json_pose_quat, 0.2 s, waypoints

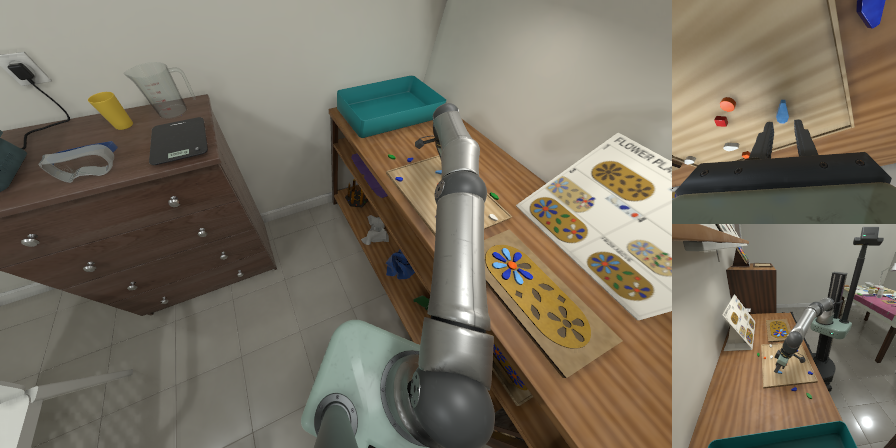R 796 35 39, 14 -35 -93, 93 36 0, 29. Base. Camera -1 177 640, 52 21 -82, 38 -93 0
{"arm": {"position": [0.796, 0.035, 0.039], "rotation": [0.158, 0.553, 0.811, -0.108], "gripper": 0.029}, "base": [0.000, 0.000, 0.000]}

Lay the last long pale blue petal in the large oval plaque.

{"arm": {"position": [0.796, 0.034, 0.029], "rotation": [0.158, 0.550, 0.813, -0.108], "gripper": 0.025}}
